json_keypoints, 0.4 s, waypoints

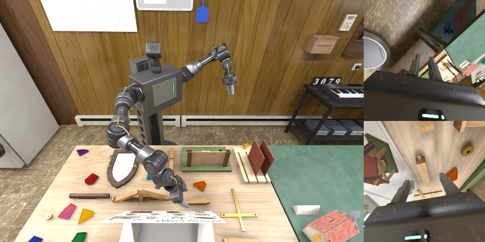R 711 -365 62, 34 36 -87, -73 68 0, 75. L 438 398 254, 40 -9 -91, 91 -10 41, 21. Base. Camera 993 -685 882, -56 56 -62, 70 72 1
{"right": {"points": [670.7, -408.6, 165.9, 745.9, -397.1, 61.6, 676.3, -332.7, 61.7]}, "left": {"points": [389.8, 408.2, 363.0, 456.8, 395.9, 262.1, 419.6, 400.0, 245.3]}, "base": [0.0, 0.0, 0.000]}

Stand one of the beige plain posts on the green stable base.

{"right": {"points": [670.4, -407.6, 163.6, 746.0, -396.7, 59.6, 676.7, -332.2, 59.2]}, "left": {"points": [389.0, 409.2, 363.0, 456.1, 396.7, 262.1, 418.9, 400.8, 245.2]}, "base": [0.0, 0.0, 0.001]}
